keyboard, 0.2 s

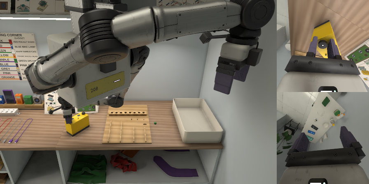R 246 220 484, 0 100 0, 69 0 72, 94. L -453 825 1132, 0 100 0, -28 0 96, 32. Base. Camera 944, 1 47 88, 100 -2 0

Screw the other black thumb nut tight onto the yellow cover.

L> z8
